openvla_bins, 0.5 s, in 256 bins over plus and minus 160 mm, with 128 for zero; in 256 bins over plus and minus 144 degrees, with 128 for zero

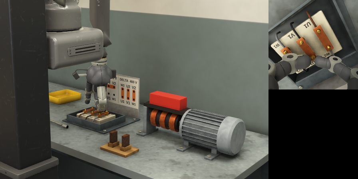R -136 73 1742, -2 96 28, -25 -28 93, 6, tips 0 -16 158, 30 105 172, 0 12 161, -30 109 169. Base. Camera 573, 1 -97 -26

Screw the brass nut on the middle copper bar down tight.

128 128 127 128 109 123 14 128 129 128 128 139 119 128 128 128 128 139 120 128 128 128
